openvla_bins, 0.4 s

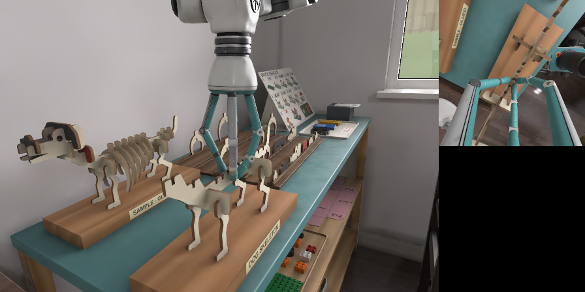R 19 49 533, -1 97 26, 85 15 -51, 10, tips 0 -9 199, 8 10 198, -6 10 199. Base. Camera 342, -5 -96 -29

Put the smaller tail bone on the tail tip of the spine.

135 71 128 128 128 128 33 128 121 128 133 127 129 121 128 128 128 128 128
